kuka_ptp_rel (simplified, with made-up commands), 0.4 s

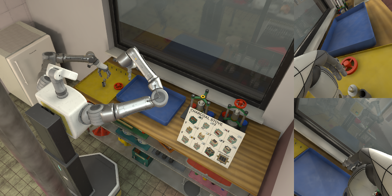R joints 82 65 -39 116 -104 102 -117, 533 -177 1255, 0 0 -100, 100 0 0, 104, tips 9 -10 133, 25 112 135, 6 113 135, -11 113 131. L joints 56 64 -67 95 96 -46 -27, 660 284 897, -4 2 -100, -47 88 4, 45, tips 14 -21 134, 25 -82 135, 6 -81 135, -11 -43 71. Torso joints 771. Base. Camera -468 -995 2407, 55 39 -74, 57 -82 -1

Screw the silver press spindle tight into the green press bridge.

L: PTP_REL {A1 -1.73, A2 -1.54, A3 -0.34, A4 -1.68, A5 -0.96, A6 1.35, A7 -1.24}
L: GRIP(44.6)
